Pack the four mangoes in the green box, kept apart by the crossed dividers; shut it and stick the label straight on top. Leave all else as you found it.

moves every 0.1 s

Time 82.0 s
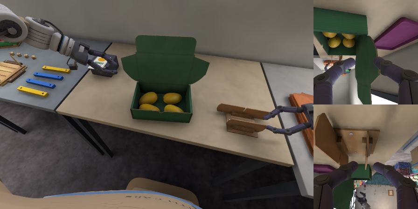C553 R605612312428567517476500403025t500479646i500521647e634539249 L458587362575563519478498597031t500521646i500473647e381530296 E513552

L501497516498493496500t500499500i500502500
L501498508t500497499i500508498
L500499502500499499500t500503501i500503501
L500498499t500499500i500503500
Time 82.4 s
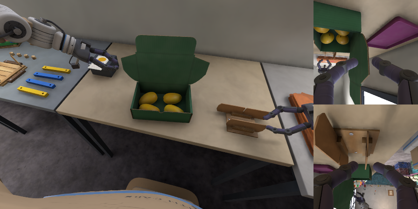C553 R605612312428567517476500403025t500479646i500521647e634539249 L458587366576561521473500596023t500519645i500479646e382531298 E513552

Lt500503501i500500501
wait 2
R500499499
R501499499 L500499498
hold
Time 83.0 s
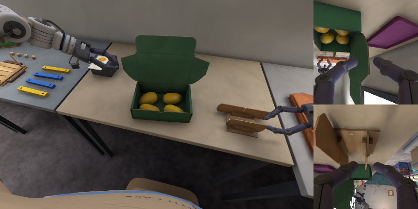C553 R606612312428567517477500403025t500479646i500521647e634539249 L458587365576561521473500596026t500521646i500479647e382531297 E513552

hold
R499498499
hold
R497501499t500505500i500495500
R492506500
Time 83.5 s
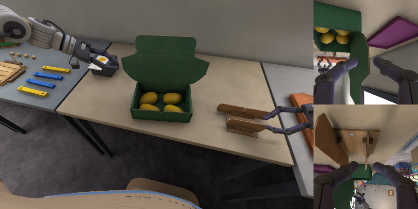C553 R605613312428567517476500403021t500481646i500519647e634539249 L458587365576561521473500596026t500521646i500479647e382531297 E513552

R487510501t500506500i500494500
R485511502t500505500i500494500 L500498499
R486511502t500505500i500494500
R487510501t500505500i500494500
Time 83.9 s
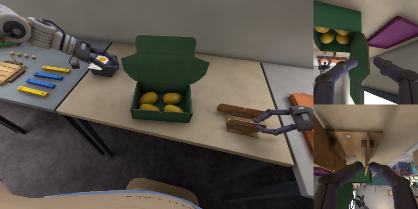C553 R600617313428567517477500403010t500487646i500513647e633543250 L458587365576561521473500596026t500521646i500479647e382531297 E513552

R491506500t500505500i500494500
Rt500505500i500494500
R499499499t500505500i500494500
Rt500507496i500489494
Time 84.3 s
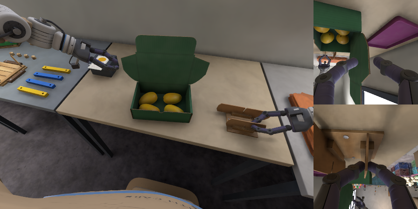C553 R597619314428567517476500403000t500492647i500508648e633544250 L458587365576561521473500596026t500521646i500479647e382531297 E513552

Rt500514492i500478487
R500494499t500520487i500469479
R500486499t500520489i500471482
R500476499501501500500i500471482
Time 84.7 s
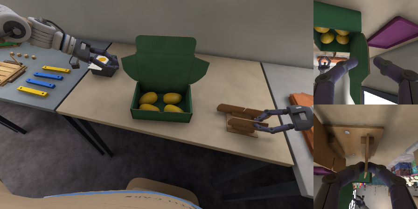C553 R597616314428567517476500403000t500493645i500506646e634543249 L458587365576561521473500596026t500521646i500479647e382531297 E513552

R499466499e505481493
R499465500500506500500
R498474502499514500500
R497485503500519501500
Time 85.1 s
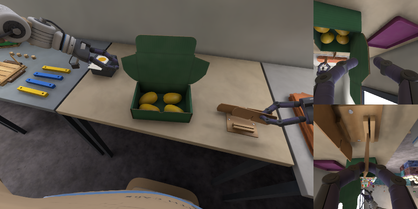C553 R597604315431567527463500407000t500493645i500506646e638537242 L458586365576561521473500596026t500521646i500479647e382531297 E513552

R497491503501522501500
R498494504500524500500
R497495504500524500500
R496497505501524500500
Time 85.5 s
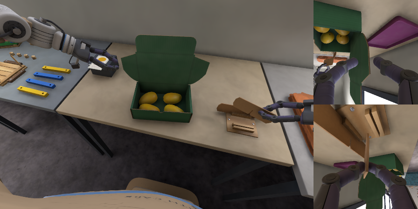C553 R596602318445567549433500425000t500493645i500506646e641540229 L458586366576561521473500596026t500521646i500479647e382531298 E513552

R496498505501525500500
R497499504500526501500
R497499504500527501500
R496500505500527500500
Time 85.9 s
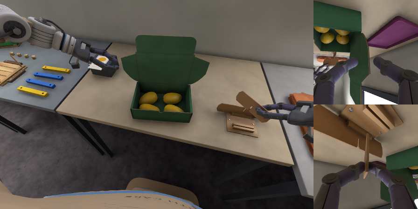C553 R595602321467567566410500456000t500493645i500506646e642541225 L458586366576561521473500596026t500521646i500479647e382531298 E513552

R496500506501527500500
R496500506500526500500e495500524
R496500506500527500500e492496535
R496500506500526499500e487497544
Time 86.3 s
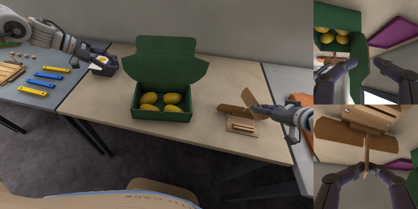C553 R594603324495567574400499494000t500493645i500506646e640541234 L458587366576561521473500596026t500521646i500479647e382531298 E513552

R496500505500524499500e481496550
R497499505500521500500
R498498505501516500500
R500499503500511499500
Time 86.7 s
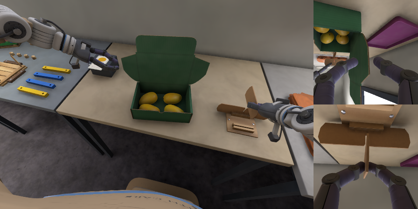C553 R593603326515566573402499520000t500493645i500506646e633540252 L458587365576561521473500596026t500521646i500479647e382531297 E513552

R501498501
hold
hold
hold
hold
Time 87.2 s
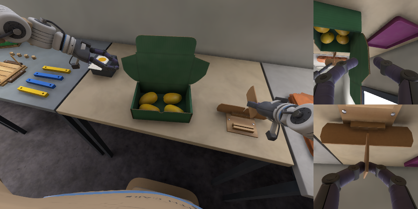C553 R594603326517567572403500523000t500493645i500506646e630539256 L458587365576561521473500596026t500521646i500479647e382531297 E513552

R500500498
R499502497
R498504497
R498504498
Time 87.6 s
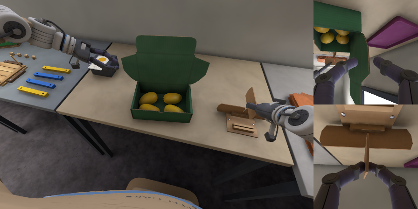C553 R593605326517567572403500523000t500493645i500506646e630539256 L458587365576561521473500596026t500521646i500479647e382531297 E513552

R500504498
R500504498
R500505498
R500505499
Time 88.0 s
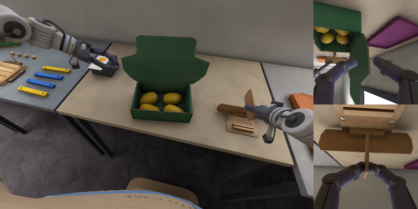C553 R593607326517567572403500523000t500493645i500506646e630541256 L458587365576561521473500596026t500521646i500479647e382531297 E513552

R500504499
R500504499
R500504499
R500504498
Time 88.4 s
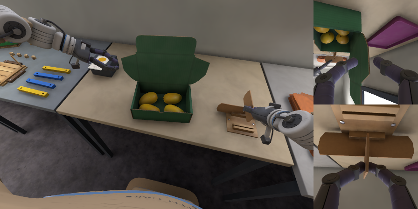C553 R593610326517567572403500523000t500493645i500506646e630543255 L458587365576561521473500596026t500521646i500479647e382531297 E513552

R500504498
R500504499
R500504499
R500504499
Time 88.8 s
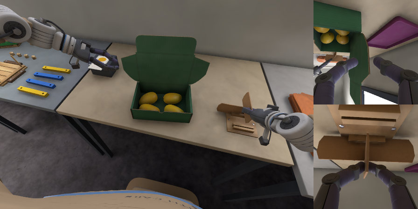C553 R593612326517567572403500523000t500493645i500506646e631545254 L458587365576561521473500596026t500521646i500479647e382531297 E513552

R500504499
R500505499
R500505498
R500504498
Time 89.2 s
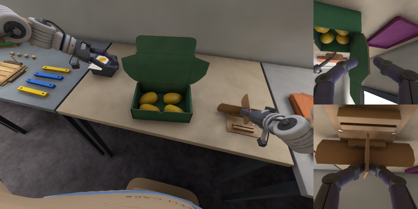C553 R593615326517567572403500523000t500493645i500506646e631547254 L458587366576561521473500596026t500521646i500479647e382531298 E513552

R500504499
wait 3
Rt500510495i500484492
R500499499t500501500i500499500
Rt500498500i500502500
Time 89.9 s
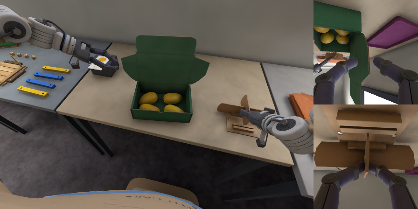C553 R593616326517567572403500523000t500493645i500507646e631548253 L458587365576561521473500596026t500521646i500479647e382531298 E513552

Rt500496500i500504500
Rt500489500i500511500
Rt500486500i500514500
Rt500491500i500510500
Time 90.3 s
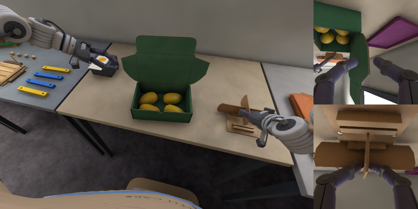C553 R593616326517567572403500523018t500482646i500516647e631548253 L458587366576561521473500596026t500521646i500479647e382531297 E513552

hold
hold
hold
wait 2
R499495496
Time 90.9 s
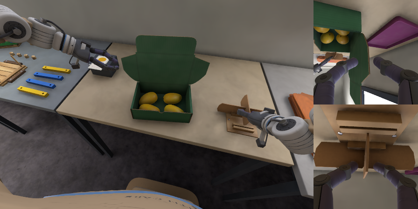C553 R593616326517567572403500523026t500479646i500521647e631548253 L458587365576561521473500596026t500521646i500479647e382531297 E513552

R498488491
R498483488500498500500
R501482488500494500500
R505488491499488500500
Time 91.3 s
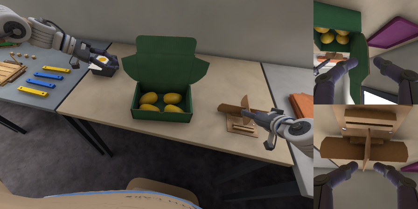C553 R593610321513567573401500517026t500479646i500521647e633545250 L458587365576561521473500596026t500521646i500479647e383531297 E513552

R509493497498481499500
R512496503498475499500
R513497505499472499500
R514497506500471499500
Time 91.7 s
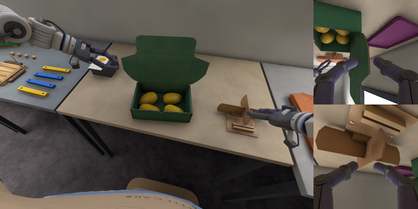C553 R597609323488570571402502481026t500479646i500521647e640544233 L458587366576561521473500596026t500521646i500479647e382531298 E513552

R513498506499471499500
R513499505499472499500
R513500505499472499500
R512500505498471499500e495494519
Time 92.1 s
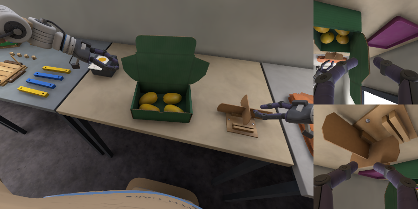C553 R602609325462571559418503443026t500479646i500521647e641543230 L458587366576561521473500596026t500521646i500479647e382531298 E513552

R511499505498472499500e493492530
R511499505498472499500
R511500505498472499500
R510499506498472499500
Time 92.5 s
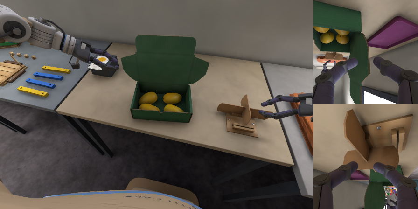C553 R607610327442573536448502415026t500479646i500521647e636539244 L458587366576561521473500596026t500521646i500479647e382531298 E513552

R510500506498474499500
R509498505498478499500
R507497504499484499500
R504497502500490499500
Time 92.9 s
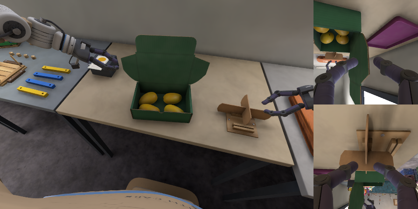C553 R610610329435574517475500403026t500479646i500521647e622538266 L458587365576561521473500596026t500521646i500479647e382531297 E513552

hold
R500499498500499500500
hold
hold
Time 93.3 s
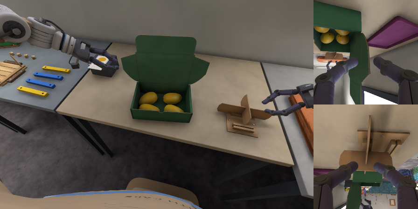C553 R610610329435574516477500403026t500479646i500521647e619539268 L458587365576561521473500596026t500521646i500479647e382531297 E513552

hold
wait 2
R499498497
hold
R499499497
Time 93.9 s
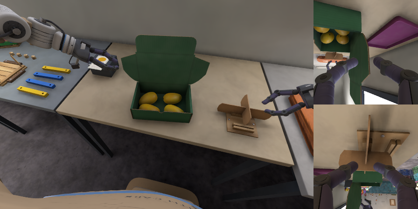C553 R610610329435574516477500403026t500479646i500521647e619538268 L458587365576561521473500596026t500521646i500479647e382531297 E513552

hold
hold
R494504499t500504500i500495500
R489510500
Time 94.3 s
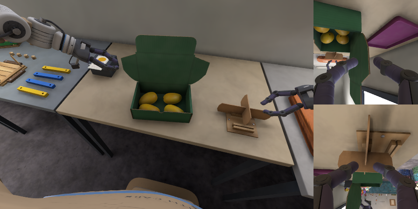C553 R609611329435574516477500403022t500481646i500519647e619539268 L458587365576561521473500596026t500521646i500479647e382531297 E513552

R486514501i500495500
R485514501t500504500i500495500
R486512500i500495500
R490509500t500504500i500495500
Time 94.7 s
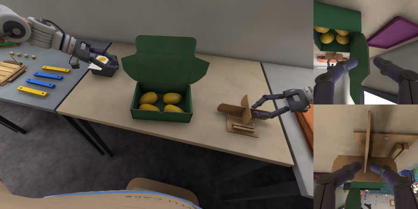C553 R603617330435574515477500403012t500485646i500514647e619542268 L458587365576561521473500596026t500521646i500479647e382531297 E513552

R494505499t500504500i500495500
R498501499t500504501i500495500
Rt500504501i500495500
Rt500504500i500495500
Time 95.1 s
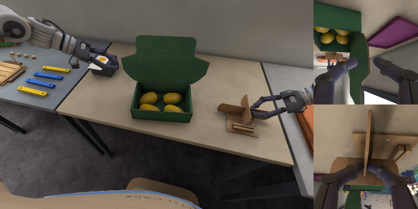C553 R603619330435574516477500403002t500490646i500508647e618543269 L458587365576561521473500596026t500521646i500479647e382531297 E513552

Rt500506500i500495500
Rt500505498i500493497
Rt500513493i500481489
Rt500520488i500470480
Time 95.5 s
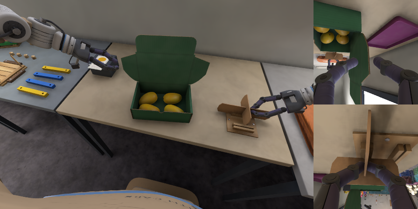C553 R603619330435574516477500403000t500492646i500506646e618543269 L458587365576561521473500596026t500521646i500479647e382531297 E513552

Rt500522487i500468479
Ri500468479
hold
R499497498
R499490498
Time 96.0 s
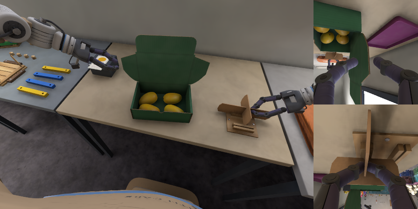C553 R602618330435574516477500403000t500493645i500506646e619543269 L458587365576561521473500596026t500521646i500479647e382531297 E513552

R499481498
R499469498
R498460498
R489456500
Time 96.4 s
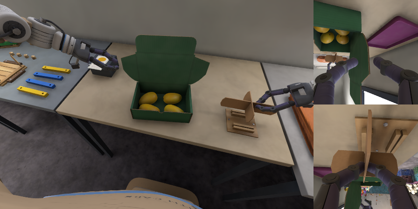C553 R602607330435574516476500403000t500493645i500506646e621535266 L458587365576561521473500596026t500521646i500479647e382531297 E513552

R478458501500499500500
R464474503500498500500
R452490505500497500500
R447498506500497501500
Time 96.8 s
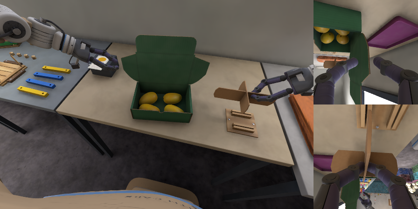C553 R588596332435575514479501402000t500493645i500506646e622529265 L458587365576561521473500596026t500521646i500479647e382531297 E513552

R446499507500497501500
R447499506500498500500
R446499506500497500500
R446500507
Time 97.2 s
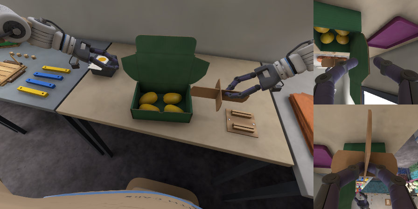C553 R565596336435575511483500401000t500493645i500506646e616531270 L458587365576561521473500596026t500521646i500479647e382531297 E513552

R448500507500498501500
R447500507500497501500
R447499508501497500500
R448499508501497500500
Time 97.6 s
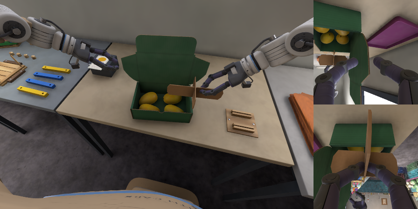C553 R543597339434575509487500401000t500493645i500506646e605533278 L458587365576561521473500596026t500521646i500479647e382531297 E513552

R449500507
R452500507500498500500
R455500507501498500500
R466499505501498500500
